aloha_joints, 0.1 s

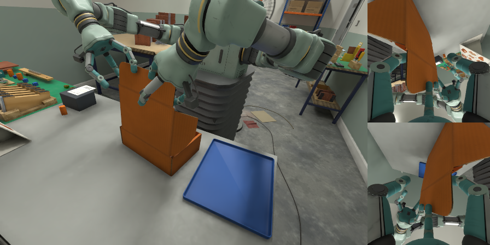R joints 102 23 -87 62 -80 96 15, 594 -30 293, -9 63 -77, -99 2 13, 85, tips 0 -50 146, 44 26 146, -44 25 146. L joints 100 32 -82 64 -86 104 10, 591 117 293, -7 -63 -77, 99 5 -13, 85, tips 0 51 147, 44 -26 146, -44 -24 146. Torso joints 258. Base. Camera 888 412 476, -69 -47 -55, -60 79 8
[1.745, 0.563, -1.431, 1.126, -1.500, 1.809, 0.172, 0.60, 0.000, 0.051, 0.147, 0.044, -0.026, 0.146, -0.044, -0.024, 0.146, 1.783, 0.401, -1.516, 1.082, -1.390, 1.672, 0.267, 0.60, 0.000, -0.050, 0.146, 0.044, 0.026, 0.146, -0.044, 0.025, 0.146, 0.258, 0.000, 0.000, 0.000]

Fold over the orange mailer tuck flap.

[1.733, 0.664, -1.380, 1.392, -1.553, 1.637, 0.275, 0.60, 0.000, 0.051, 0.147, 0.044, -0.026, 0.146, -0.044, -0.025, 0.147, 1.789, 0.497, -1.486, 1.351, -1.461, 1.487, 0.392, 0.60, 0.000, -0.050, 0.146, 0.044, 0.025, 0.147, -0.044, 0.025, 0.146, 0.257, 0.000, 0.000, 0.000]
